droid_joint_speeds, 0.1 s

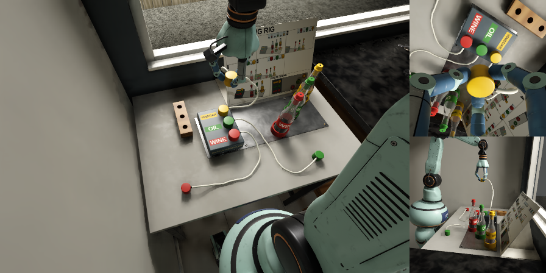R joints -1 1 106 0 68 2, 400 7 332, 0 1 -100, 100 -2 0, 27, tips 0 -18 146, 21 12 146, -20 12 146. Torso joints 311. Base. Head -17 59. Camera 35 191 698, 49 -15 -86, -29 -96 0

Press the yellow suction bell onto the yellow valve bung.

[0.52, 0.19, -0.36, 0.05, 0.14, -1.26, 0.91, 0.000, 0.000, 0.000, 0.000, 0.000, 0.000, 0.000, 0.000, 0.000, 0.000, 0.000, 0.000, 0.00, 0.00, 0.00]
